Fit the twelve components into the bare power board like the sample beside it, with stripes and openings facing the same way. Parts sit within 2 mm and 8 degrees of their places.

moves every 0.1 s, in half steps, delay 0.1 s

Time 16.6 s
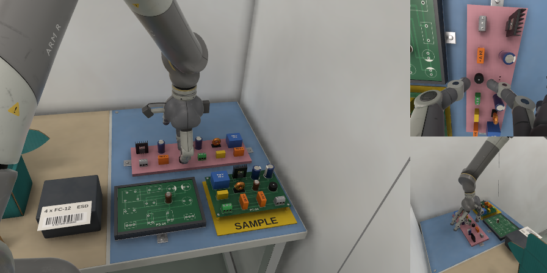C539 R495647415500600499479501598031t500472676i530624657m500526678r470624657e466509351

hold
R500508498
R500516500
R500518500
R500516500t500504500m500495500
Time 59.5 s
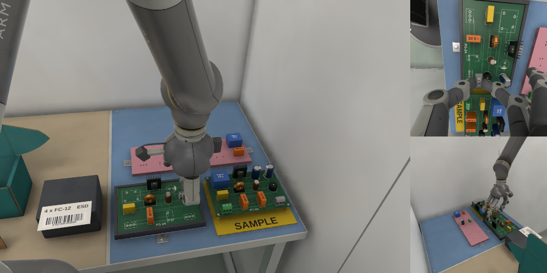C539 R502642366498600506478494597008t500484676i530598675m500514678r470595676e476487321

R510534489
R500514500i500498501
hold
R500500500
hold
hold
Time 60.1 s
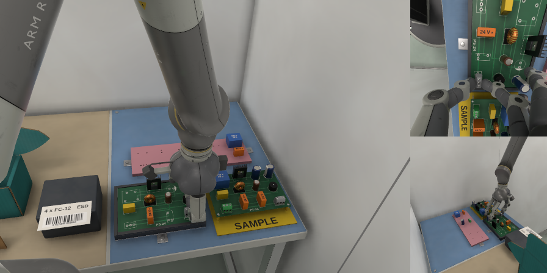C539 R503646365499600505478495597008t500484676i530595676m500514678r470595676e479490323

R500502500
R501504498500502500500
R501506498
R500510500
R498510500
R498508500
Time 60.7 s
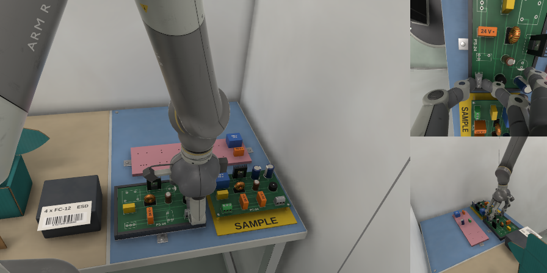C539 R503648365499600505479495598007t500484675i530595677m500514678r470595676e479490324

hold
hold
Rt500504498m500493497
R500500500t500499500m500499500
Rt500498500m500501500
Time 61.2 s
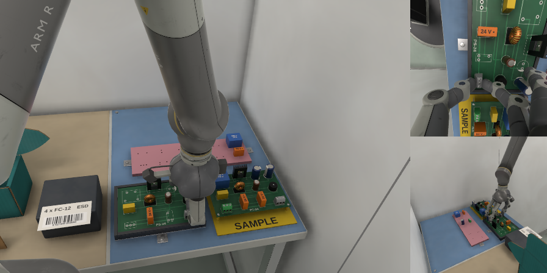C539 R503648365499600505479495598008t500484675i530595677m500515678r470595676e480491325

Rt500497500m500502500
Rt500497500m500503500
R500496500
R500484500t500498500
R500468502500498500500t500498500i500511494r500511494
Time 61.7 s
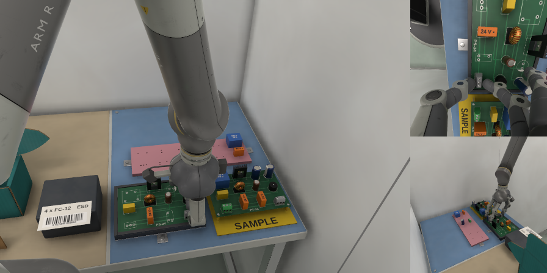C539 R503648365499600505479495598015t500481675i530595677m500519678r470595676e479490324

R501456514500488500500i500517491r500517491
R502452534500474500500t500495501i500517490m500504500r500517490
R504468561500452500500t500493501i500516489m500507500r500516490
R503490582500434500500i500513490r500513490
R506500591498426500500t500495500i500511491r500511492
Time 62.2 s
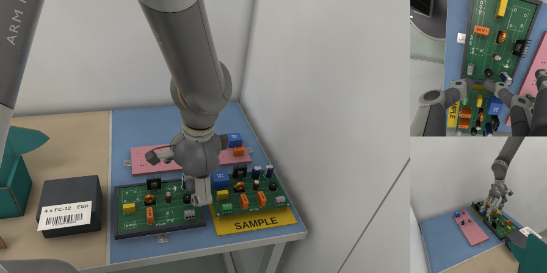C539 R504638374498600505453495588025t500475676i530615665m500523678r470616664e479489322

R504500594500424500500
R504500594500424500500i500504497
R504500594502426500500
R504502594502426500500r500501499
R504500594502424500500
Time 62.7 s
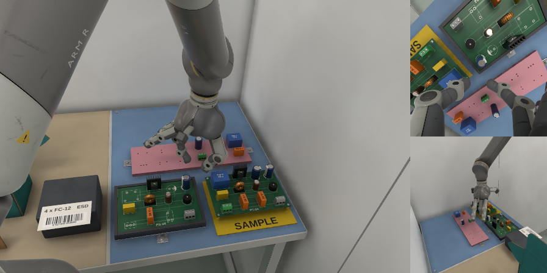C539 R505638398495600502409495542031t500472676i530625657m500526678r470624658e486498331

R502500594500424500500
R504502592500426500500
R503506588502430501500
R502510578502438501500
R502516549502460500500
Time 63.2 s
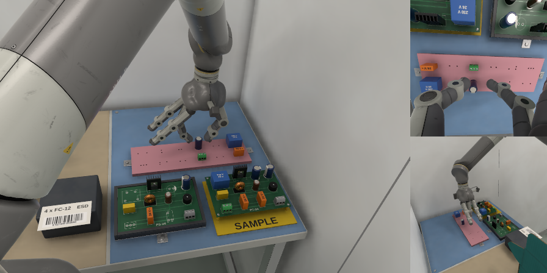C539 R506638423495600498404494472031t500472676i530625657m500526678r470625657e492514344

R501518522501480498500
R499510506
hold
hold
hold
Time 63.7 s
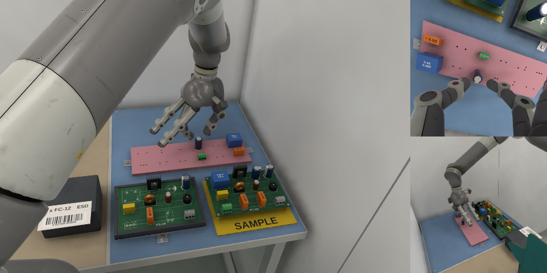C539 R506642430496600497412495454031t500472676i530625657m500526678r470625657e493521349

R501510498
R501522498
R500528500
R500524500t500504500m500495500
R500516500t500510500
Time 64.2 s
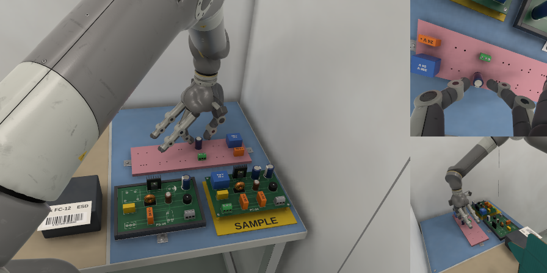C539 R506647430496600497411495454030t500472676i530625657m500525678r470625657e494524350

R500510500t500505500m500495500
Rt500505500m500494500
Rt500501500m500498500
Rt500504499i500499501m500494498r500498502
Rt500508497i500495504m500490495r500493506
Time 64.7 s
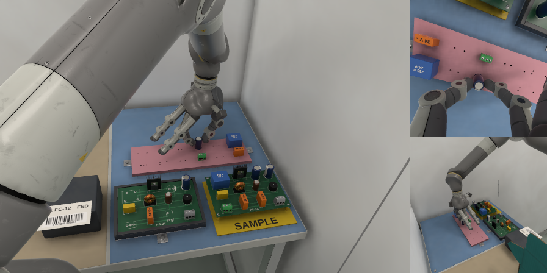C539 R506648430496600497411495454020t500478676i530625657m500520679r470625657e494525350

Rt500510496i500491507m500486494
Ri500492507r500492506
R500496500t500510496i500492506r500492506
R500482500t500510497i500492506m500486495r500492506
R499466496500502500500i500492505r500492505
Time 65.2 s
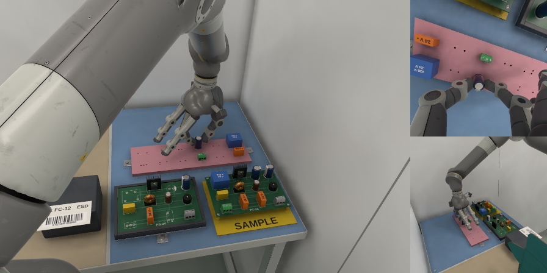C539 R506647430496600497411495454017t500479675i530614666m500519677r470614665e494525350

R495450487500512500500t500509497i500492505r500492505
R490444474500528500500i500492505r500492505
R482462453500548500500i500492505r500492505
R476486434500566500500r500492504
R472498427500574502500
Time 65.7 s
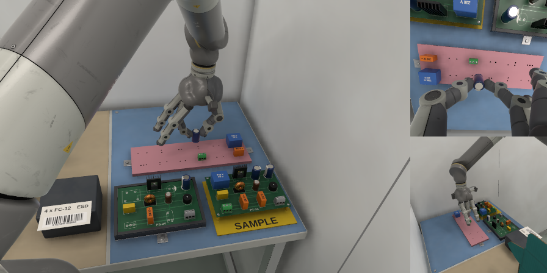C539 R503637420496600500401496487017t500479675i530601674m500519678r470601674e489510342

R471500425499576502500
R473500424498576500500r500496502
R471500425498578500500
R471498425498578500500
R472500427498576500500
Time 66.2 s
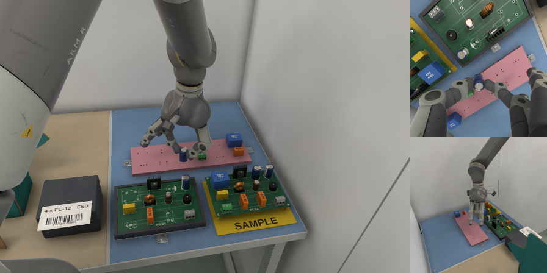C539 R496637401496600503414495551017t500479675i530600675m500519678r470595676e482498334

R473514430498570500500e456470482
R477528438500562500500e466482494
R484530461498540500500
R493526481498518500500
R499516494
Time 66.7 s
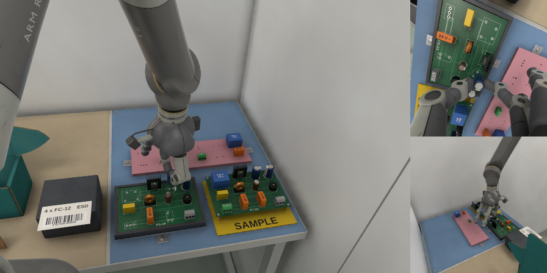C539 R490642386497600504452495588017t500479675i530600675m500519678r470594677e473491330

hold
R500500500500500500500
hold
hold
R500500500500504500500
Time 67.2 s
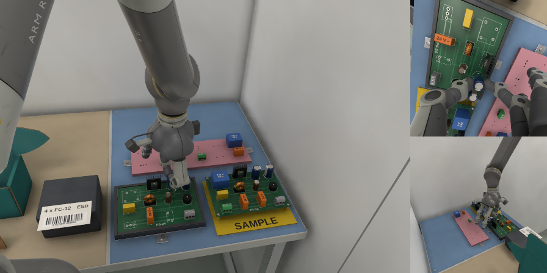C539 R490643386498600504454495588017t500479675i530600675m500519678r470594677e473492331

R501500498500506500500
R501502498500504500500
hold
R500506498
R500510500
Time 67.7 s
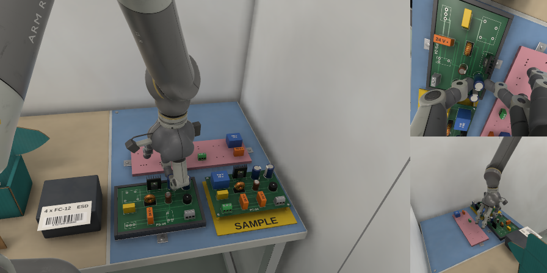C539 R490644385498600504456495590017t500479675i530600675m500519678r470594677e473492331

R500510500
R500506500
hold
hold
Rt500507498m500490497
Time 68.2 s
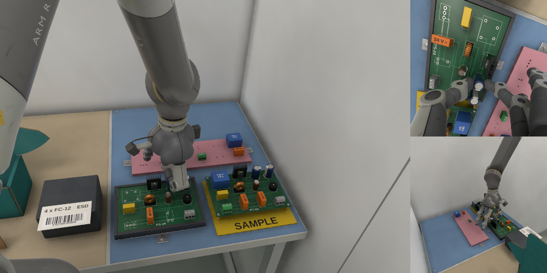C539 R490646385498600504456495590017t500479675i530600675m500519678r470594677e473493332

R500502500t500502499m500496499
Rt500499500m500501500
Rt500498500m500502500
R500500500t500497500m500503500
R500496500t500497500
R500482500
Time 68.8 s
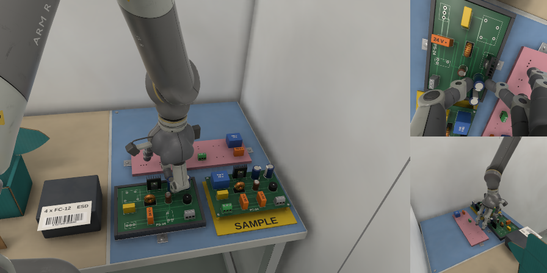C539 R490645385498600504456495590023t500476676i530600675m500523678r470594677e473493332

R501468504t500497500i500511493m500501500r500514493
R511456518500504500500i500514491m500501500r500519490
R522456538500508500500t500500501i500523483m500499500r500528481
R542474570500514500500t500504499i500516488m500495498r500517487
R557498597500520500500t500503500i500511491m500498500r500512490
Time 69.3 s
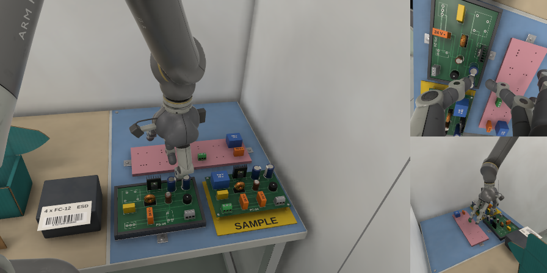C539 R495636394498600505462495592024t500475676i530620661m500522678r470620661e472492331

R564526610500522500500t500503499i500503497m500496499r500504497
R562546604500522500500t500501500i500502498m500501501r500502498
R545546575500516500500t500503499i500500501m500496499
R527534545502510500500t500500501i500501499m500501501r500501499
R511516518
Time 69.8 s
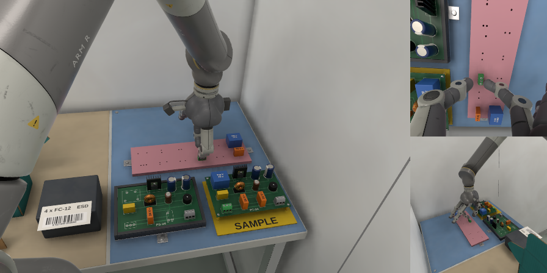C539 R508645417498600504478496597018t500478675i530625657m500519677r470624657e479510348

R503504503t500499501
hold
Ri500503497
R500502500i500503497
R500510500i500503497
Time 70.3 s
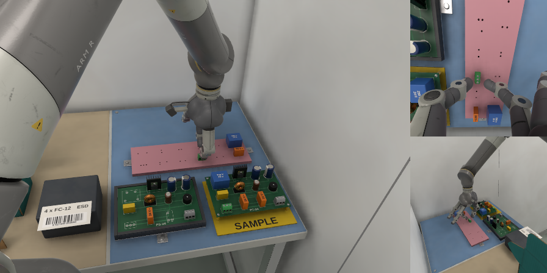C539 R509646417498600505478495597020t500477676i530619662m500521678r470625657e479510348

R500518500i500503497
R500522500i500503497
R500520500t500505500i500508493m500496500
R500514500t500506500m500495500
R500508500t500506500i500508493m500495500
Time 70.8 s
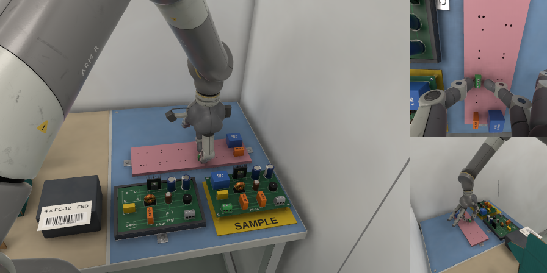C539 R509651418498600505478495597015t500480676i530620661m500518678r470625657e480513350

R500504498500502500500t500506500m500495500
Rt500501500m500495500
R500500500t500502499m500496499
Rt500506497i500500499m500491496r500495504
Rt500510496i500496503m500486494r500493506
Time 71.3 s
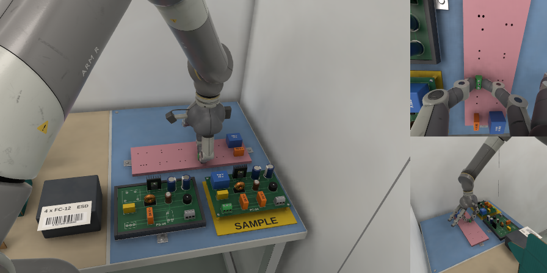C539 R509651417499600505479495598010t500482676i530622660m500515679r470625657e480513350

Rt500510496i500493506m500486494r500493506
R500498500t500511496i500493505m500485494r500492506
R500484500t500510496i500495503r500492506
R497466497i500496503r500492506
R488442484i500493504r500492505
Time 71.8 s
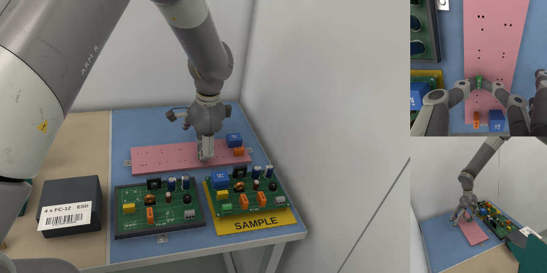C539 R509648417499600505479495598007t500484676i530610668m500514678r470612667e479511348

R477428464i500493504r500492505
R457446432i500496502r500492505
R438476406i500495502r500492505
R427494394i500495503r500493504
R427498394i500494503r500496502
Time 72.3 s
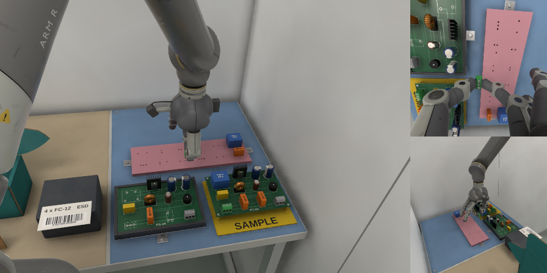C539 R496636398499600506479494598007t500484676i530601673m500514678r470600674e471493334

R428500392i500495502
R428500390i500497501r500498501
R428500392498498500500i500497501
R431500395
R439502408
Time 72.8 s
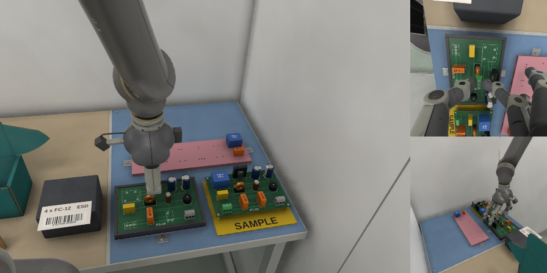C539 R476636368499600506478494597007t500484676i530596676m500514678r470598676e461482317

R451506425
R471526456
R488546484
R498546499
R502532501
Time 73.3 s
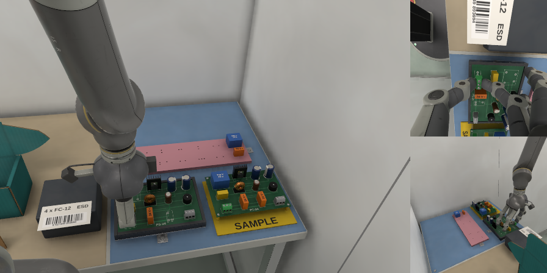C539 R469643357499600505478495597007t500484676i530595676m500514678r470597676e460482317

R502514500
R500504500
hold
R500500500
hold
R500502498
R500504498
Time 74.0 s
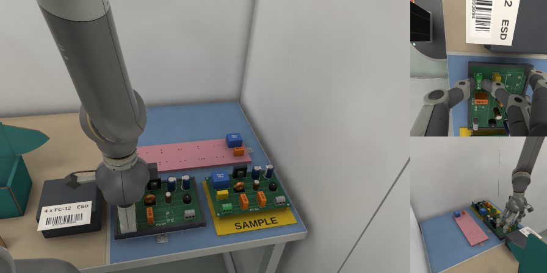C539 R469646357499600505478495597007t500484676i530595676m500514678r470597676e462484322

R500506500
R502508500
R502510500
R500508500
hold
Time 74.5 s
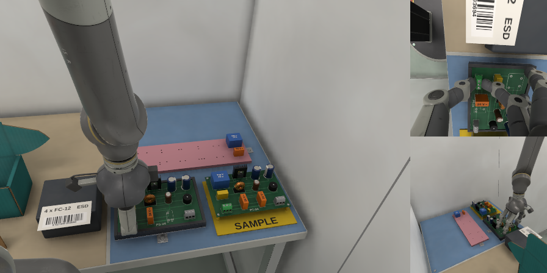C539 R469648357499600505478495597007t500484676i530595676m500515678r470597676e463485324

hold
R500500500t500507497m500488495
Rt500502499m500496498
Rt500499500m500501500
Rt500498500m500502500
R500500500t500496500m500503500
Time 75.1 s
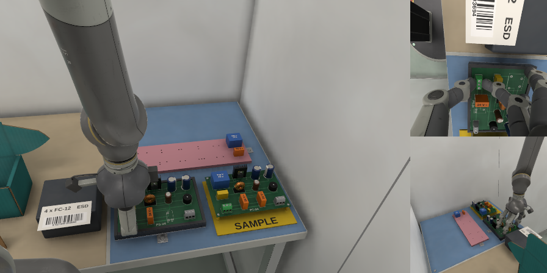C539 R469648357499600505478495597009t500484676i530595676m500516678r470597676e463485324

R500498500t500496500m500503500
R500486500m500503500
R500468500i500504498r500503498
R500446500500502500500t500499500i500515492r500514492
R503438505500506500500t500499500i500520489r500517490
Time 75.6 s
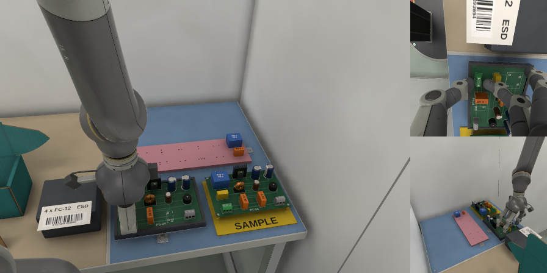C539 R469645357499600505478495597017t500479676i530596676m500519678r470598675e461483320

R515456521500524500500i500519488r500516490
R528482539500544500500t500496500i500515489m500503500r500513490
R540498554500560500500t500487500i500510492m500512500r500510492
R548502562502570500500t500487500i500507494m500512500r500508493
R548500562502574500500
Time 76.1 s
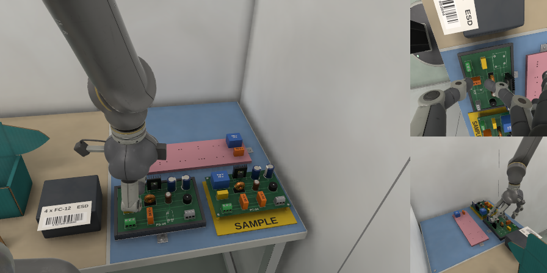C539 R475636365500600506509494599025t500475676i530621660m500523678r470620661e458480316

R548500562502574500500
R549500564503574497500r500503497
R549500564503574497500
R549500564501574498500
R549500564501574498500
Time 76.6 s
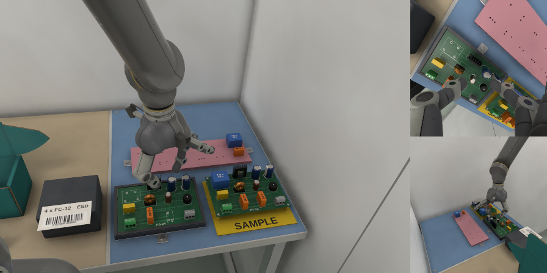C539 R489636382505600505572493569044t500465676i530624657m500532678r470621660e455487329

R549500566501574496500
R549500564501572496500r500504496
R549500564501572496500
R550500564501574496500
R549502566501574498500r500505496
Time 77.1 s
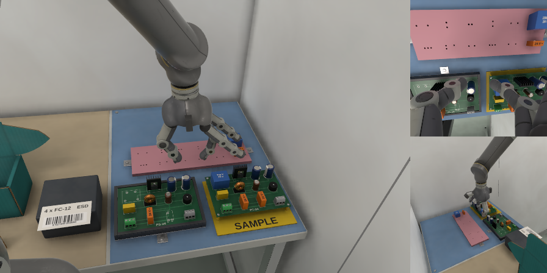C539 R502636400510600500599490506044t500465676i530624657m500532678r470622660e449499345

R549502564501574498500
R550500564501574496500r500503497
R551500566499574496500
R551500566500572498500
R550504564500572498500
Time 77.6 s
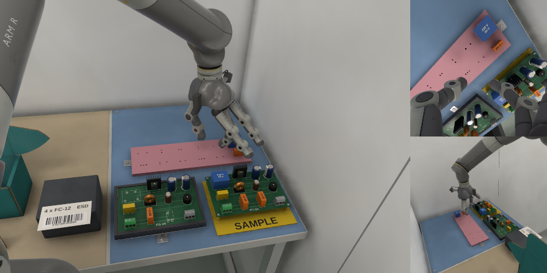C539 R516635418509599492578488438044t500465676i530624657m500532678r470625656e449520361

R548512560500570498500
R545524557500564498500
R535530543502548500500
R523528527502530500500
R509514512502514500500
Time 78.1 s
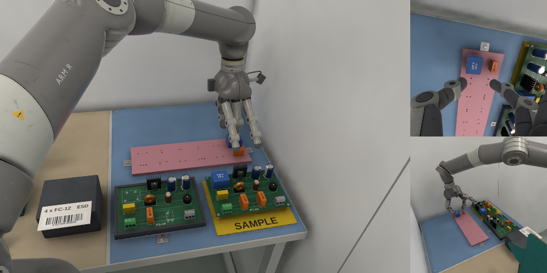C539 R528641434503599486525485404044t500465676i530624657m500532678r470625656e466548370

R501506506502504500500
R500500502
hold
hold
hold
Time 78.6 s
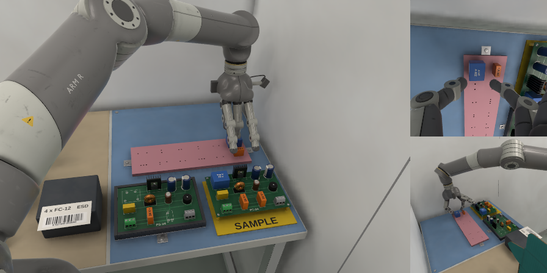C539 R529642435503599486521486403044t500465676i530624657m500532678r470625656e467549370

R500510500
R500522500
R502530500
R502528500t500504500m500495500
R500518500t500510500m500494500
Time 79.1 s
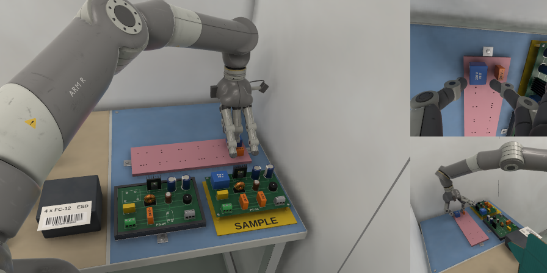C539 R529648435503599486522486403043t500466676i530624657m500531678r470625656e467552371

R500508500t500505500
Rt500505500m500494500
Rt500501500m500496499r500499501
Rt500505498i500496503m500491497r500496504
Rt500509497i500493506m500487495r500493506
Rt500510497i500492506m500486495r500493506
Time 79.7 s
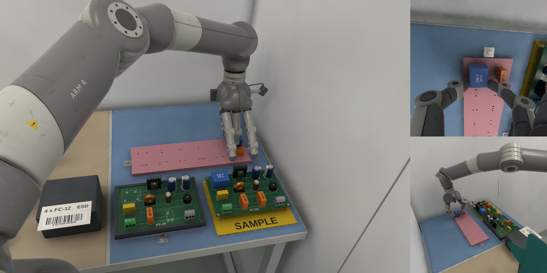C539 R529649435503599486522486403031t500471676i530622659m500526678r470624658e467552371

R500500500t500510497i500492506m500485495r500492506
R500498500i500492506r500492506
R500484500i500492505r500492506
R497462497i500492505r500492505
R482432486i500492505r500492505
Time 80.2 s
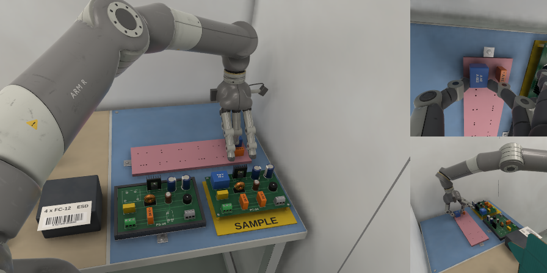C539 R529648435503599486522486403030t500472676i530611667m500525678r470613667e467552371

R466410471i500492505r500492505
R444416454500500500500i500492505r500492505
R428432441i500491504r500493504e409406471
R417452430500500500500
R407474422
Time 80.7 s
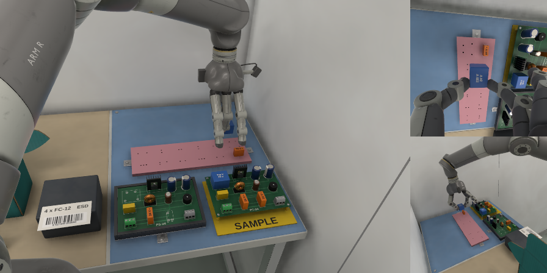C539 R516627424503599488522488403030t500472676i530598675m500525678r470600674e446525364

R399492413
R396498412498500500500
R396500412
R396500412498500500500
R396508412
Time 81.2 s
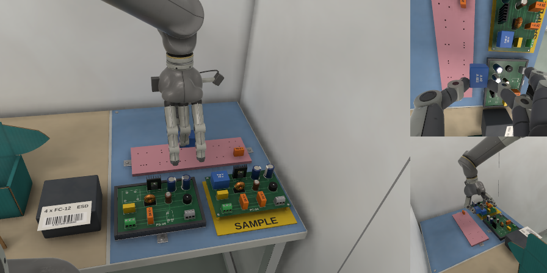C539 R489625401503599489522489403030t500472676i530595675m500525678r470599675e423506347

R396526412498500500500
R404550418
R419574431500500502500
R445578452
R473556476498500500500
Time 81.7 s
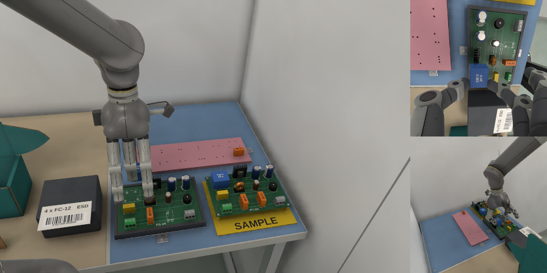C539 R465636381503599490522490403030t500472676i530595675m500525678r470599675e411502336

R492528494
R500510500
hold
R500498500
hold
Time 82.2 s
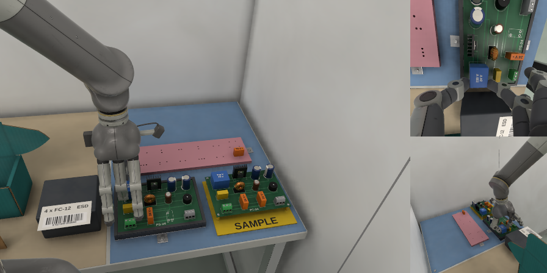C539 R462644378502599489522489403030t500472676i530595675m500525678r470599675e409505339

hold
R502500500
R502504500
R500508500
R500508500
R500508500
hold
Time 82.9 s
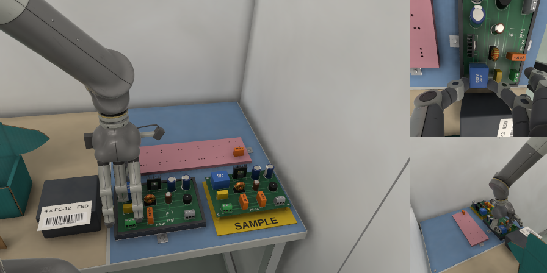C539 R462646378502599489522489403030t500472676i530595675m500525678r470599675e409506340

hold
hold
R500500500t500506499m500492498r500499500
R500502500t500501500m500499500r500499500
Rt500499500m500501500r500501500
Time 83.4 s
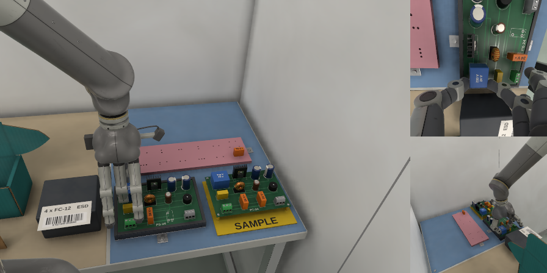C539 R462646378502599489522489403031t500471676i530595675m500525678r470598675e409506340

Rt500497500m500503500r500501500
Rt500496500m500503500
R502496500
R502482500i500508496m500503500r500507496
R502468501500496500500i500515492r500514491
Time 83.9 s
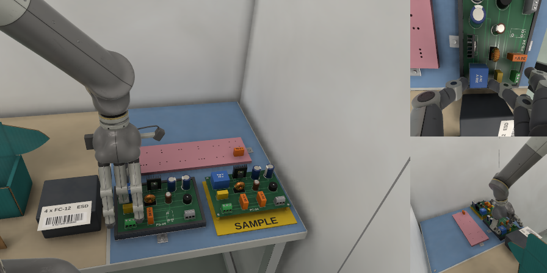C539 R462645378502599489522489403039t500467676i530597675m500529678r470600675e409505339

R515458511500478500500i500521487r500515491
R532458521500460500500i500516490r500514490
R546474530500442500500i500511492r500512490
R556494534500430498500t500504500i500510492m500496500r500509492
R558500537500426498500t500505500m500495500
